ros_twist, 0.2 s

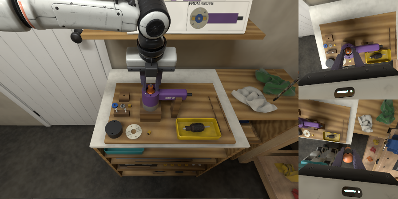R 403 -373 391, 0 0 -100, 0 -100 0, 33. L 487 -5 200, 21 0 -98, 0 -100 0, 33. Base. Head 0 52. Camera 145 0 561, 62 0 -79, 0 -100 0

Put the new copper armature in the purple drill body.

right_twist: {linear: {x: 0.000, y: 0.000, z: 0.000}, angular: {x: 0.00, y: 0.00, z: 0.00}}
right_gripper: {position: 0.000}
left_twist: {linear: {x: -0.005, y: 0.004, z: 0.081}, angular: {x: 0.00, y: 0.05, z: -0.05}}
left_gripper: {position: 0.033}
cmd_vel: {linear: {x: 0.000, y: 0.000}, angular: {z: 0.00}}
head: {pan: 0.00, tilt: 0.00}
